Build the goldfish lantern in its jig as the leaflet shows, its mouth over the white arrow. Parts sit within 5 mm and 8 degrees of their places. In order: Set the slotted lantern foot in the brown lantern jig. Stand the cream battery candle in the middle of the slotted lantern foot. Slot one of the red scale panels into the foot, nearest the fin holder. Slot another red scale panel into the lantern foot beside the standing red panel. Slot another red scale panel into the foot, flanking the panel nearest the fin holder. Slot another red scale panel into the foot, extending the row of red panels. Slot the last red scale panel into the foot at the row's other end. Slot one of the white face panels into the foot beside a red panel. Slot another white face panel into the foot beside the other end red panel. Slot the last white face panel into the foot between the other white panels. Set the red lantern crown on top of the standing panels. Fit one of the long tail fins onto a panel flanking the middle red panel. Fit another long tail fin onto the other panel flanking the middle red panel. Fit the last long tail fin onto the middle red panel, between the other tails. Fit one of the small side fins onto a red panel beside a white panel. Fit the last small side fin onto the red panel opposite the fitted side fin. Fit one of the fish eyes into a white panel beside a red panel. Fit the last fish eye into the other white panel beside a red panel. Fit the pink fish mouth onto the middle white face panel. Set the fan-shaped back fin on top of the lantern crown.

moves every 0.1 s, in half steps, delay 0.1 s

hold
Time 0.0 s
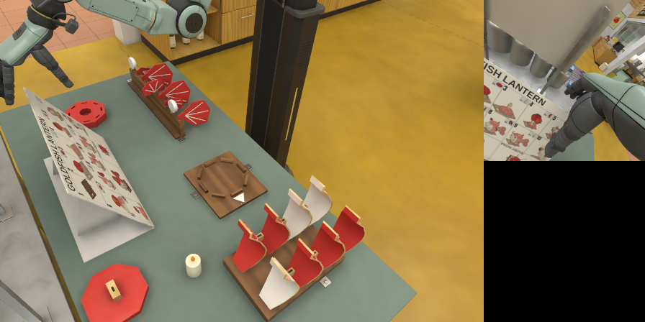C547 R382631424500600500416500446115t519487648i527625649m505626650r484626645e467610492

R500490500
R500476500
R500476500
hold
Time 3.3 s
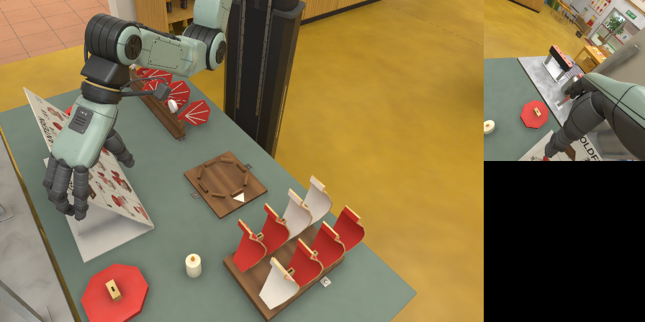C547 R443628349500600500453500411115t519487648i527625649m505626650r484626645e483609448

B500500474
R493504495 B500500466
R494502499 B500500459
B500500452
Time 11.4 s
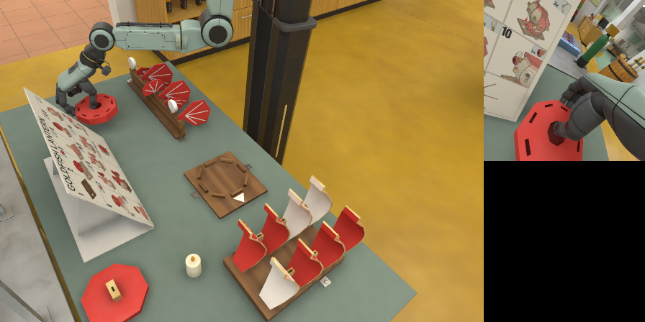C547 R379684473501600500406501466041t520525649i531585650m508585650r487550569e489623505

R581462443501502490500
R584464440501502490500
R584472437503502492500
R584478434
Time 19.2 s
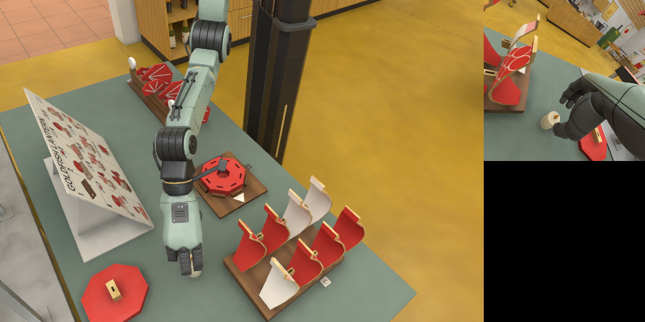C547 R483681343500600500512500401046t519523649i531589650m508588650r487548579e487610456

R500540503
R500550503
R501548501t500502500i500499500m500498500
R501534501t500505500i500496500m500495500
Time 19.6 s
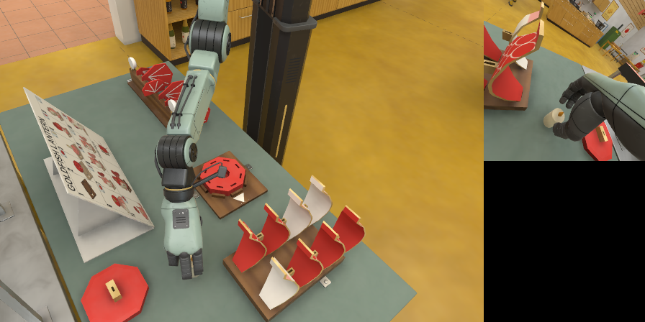C547 R483690343500600500512500401046t519523649i531589650m508588650r487548579e487609454

R500516500m500495500
R500506500t500504500i500496500m500495500
R499506501t500504500i500496500m500495500
R500504500t500504500i500496500m500495500
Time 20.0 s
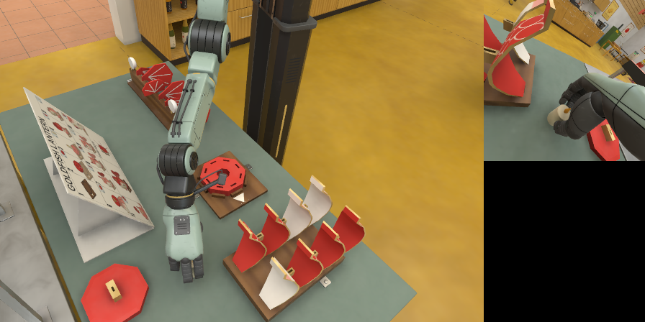C547 R483694343500600500512500401035t520528649i531584650m508582650r487548579e486608453

R500502500t500504500i500496500m500495500
Rt500499500i500496500m500501500
Ri500496500
Rt500505499i500499500m500497499
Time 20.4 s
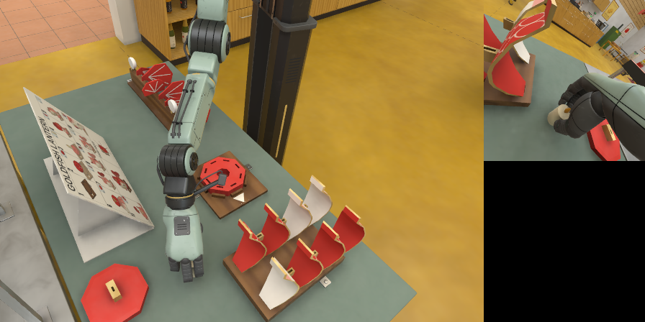C547 R483694343500600500512500401032t519528649i531580650m508581650r487548579e486608453

Rt501512497i499498499m500493498r500501497
R500498500t501510498i499499499m500495499r500500496
R500482506t501510498i499497499m500495499
R503464514t501510498i500496499m499494498r500500497
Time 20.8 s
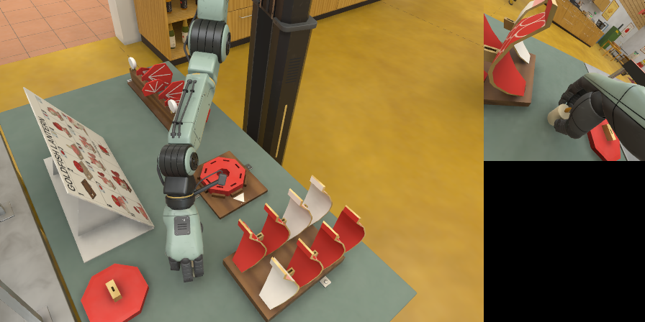C547 R483693344500600500512500401030t520531648i530581650m508579650r487549576e487608453

R508460534t501511498i500495499r500500497
R511462554500498500500t501513497i499494498m500492497r500500497
R512464569501498501500t501514497i499493498m500492497r500501497
R514464579500498503500t501515496r500501497
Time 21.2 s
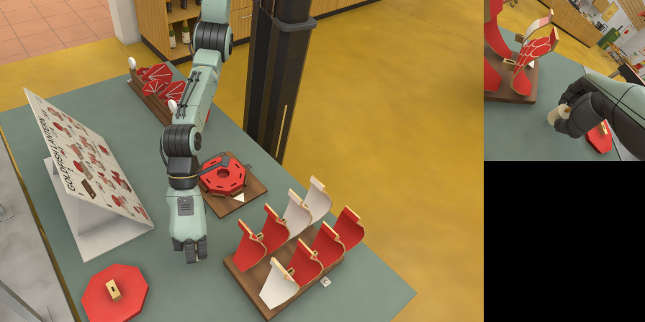C547 R485684354499600499512500401029t520531648i531580649m508579650r487549572e489616469

R516466588r500501497
R519468596r500501497
R519470599
R519476602
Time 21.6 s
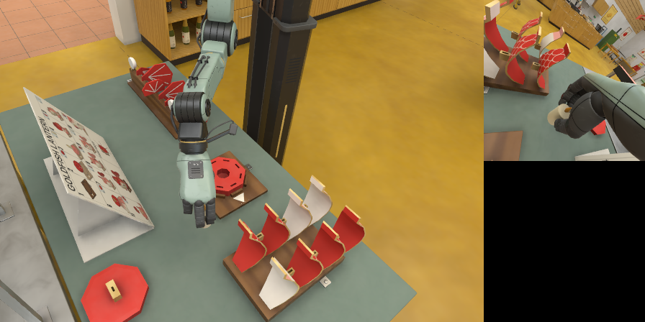C547 R488677372498600498513499401028t520532648i531580649m508579650r487550569e492621485

R519480605501500499500m500492497r500501499
R521482603501502499500
R523490603504504499500
R525504602
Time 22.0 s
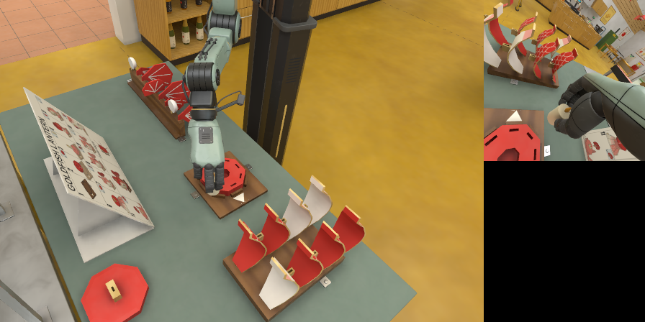C547 R493672395498600498512498401028t520532648i531580649m508579650r487551567e495623508

R525520596
R522534588503498497500
R517540565
R508538534
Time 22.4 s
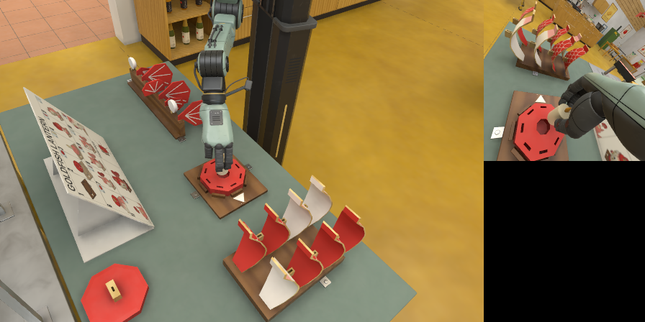C547 R498677415499600500512500401028t520532648i531580649m508579650r487551567e496621529

R503528511
R501516501
hold
hold
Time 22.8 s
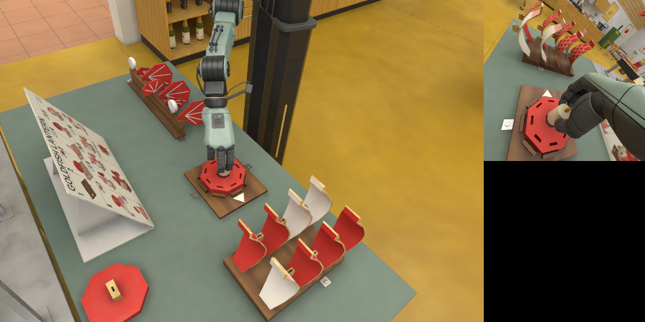C547 R498682418500600500512500401028t520532648i531580649m508579650r487551567e497620533

hold
R499504501
R497508500
R497508500
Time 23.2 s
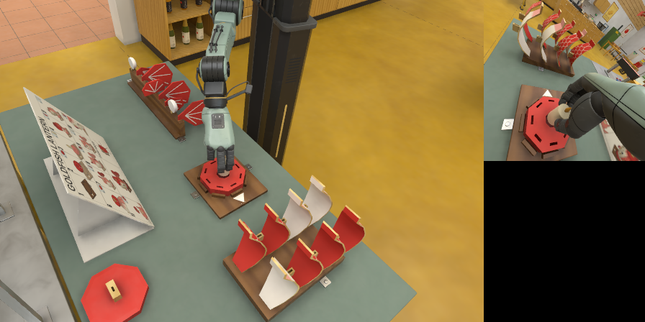C547 R498683418500600500512500401028t520532648i531580649m508579650r487551567e497620533

R499508499t500515497
R500510500
R500508500
R500508500
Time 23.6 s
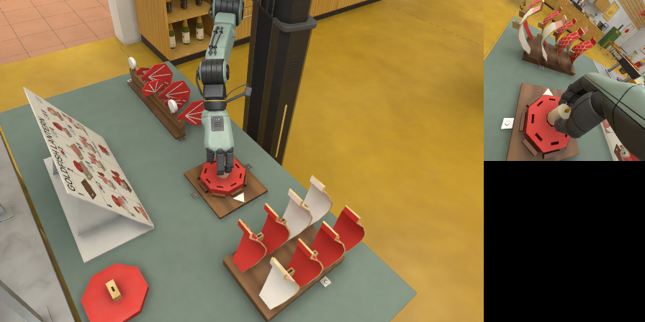C547 R498685418500600500512500401028t519532649i531580649m508579650r487551567e497620532

R500508500
R500506500
hold
hold
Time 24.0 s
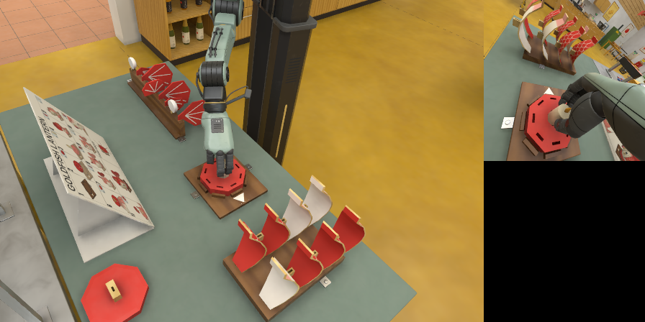C547 R498687418500600500512500401028t519532649i531580649m508579650r487551567e497620532

R500500500
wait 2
R500506500
R500512503499500501500
R501514501
R503514503499500501500
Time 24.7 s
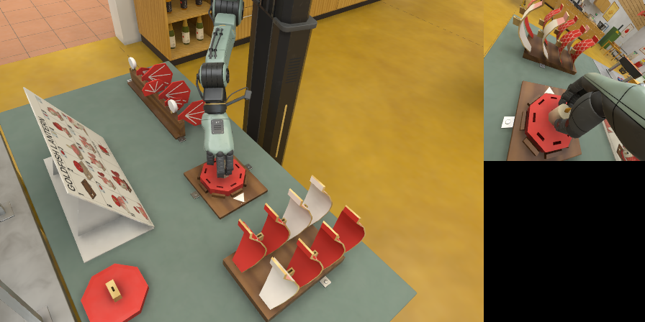C547 R498688418499600500512500401028t519532649i531580649m508579650r487551567e497620533

R501510501
R500506500
hold
hold
